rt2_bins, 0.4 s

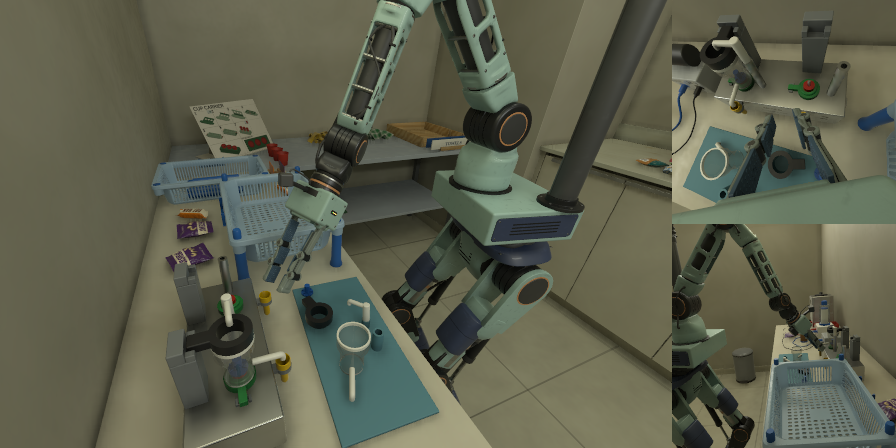R 538 193 139, 49 38 -78, 60 -80 0, 33. Base. Camera 515 655 509, -15 -86 -49, -99 16 3

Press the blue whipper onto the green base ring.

0 108 115 121 129 127 55 195 128 128 128
